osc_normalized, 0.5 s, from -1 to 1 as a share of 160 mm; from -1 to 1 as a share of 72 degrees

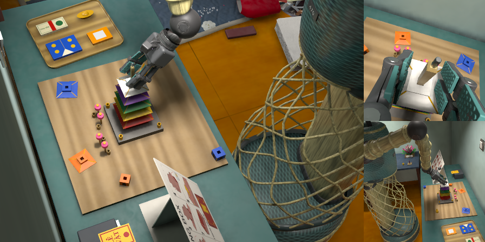R 667 -73 244, 67 12 -73, 17 -98 -1, 45. Camera 821 884 1478, -18 -52 -83, -97 22 7

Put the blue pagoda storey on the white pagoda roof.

[-0.300, -0.024, 0.138, 0.000, 0.002, 0.000, 0.08]
